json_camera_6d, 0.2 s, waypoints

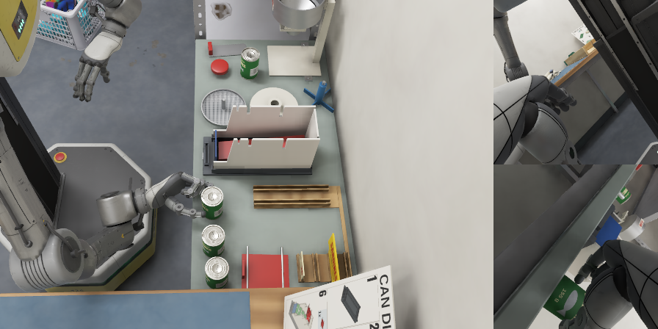R -100 93 1259, 92 31 -25, 39 -80 46, 37, tips 13 14 134, 16 88 135, 7 47 80, -11 44 71. L -419 -214 1355, -22 79 57, 31 -50 81, 104, tips 9 10 133, 25 -112 135, 7 -113 135, -11 -113 131. Base. Camera 1188, 5 -49 -87
{"right": {"position": [-0.100, 0.093, 1.259], "rotation": [0.053, 0.523, 0.851, 0.390, -0.795, 0.464], "gripper": 0.037, "thumb": [0.013, 0.014, 0.134], "index": [0.016, 0.088, 0.135], "middle": [0.007, 0.047, 0.080], "ring": [-0.011, 0.044, 0.071]}, "left": {"position": [-0.419, -0.214, 1.355], "rotation": [-0.926, -0.353, 0.136, 0.309, -0.496, 0.811], "gripper": 0.104, "thumb": [0.009, 0.010, 0.133], "index": [0.025, -0.112, 0.135], "middle": [0.007, -0.113, 0.135], "ring": [-0.011, -0.113, 0.131]}, "base": [0.000, 0.000, 0.000]}

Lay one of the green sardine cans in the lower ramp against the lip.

{"right": {"position": [-0.095, 0.096, 1.260], "rotation": [0.047, 0.522, 0.852, 0.391, -0.794, 0.465], "gripper": 0.034, "thumb": [0.013, 0.016, 0.134], "index": [0.016, 0.083, 0.135], "middle": [0.007, 0.047, 0.080], "ring": [-0.011, 0.044, 0.071]}, "left": {"position": [-0.419, -0.214, 1.355], "rotation": [-0.925, -0.354, 0.135, 0.308, -0.496, 0.812], "gripper": 0.104, "thumb": [0.009, 0.010, 0.133], "index": [0.025, -0.112, 0.135], "middle": [0.006, -0.113, 0.135], "ring": [-0.011, -0.113, 0.131]}, "base": [0.000, 0.000, 0.000]}
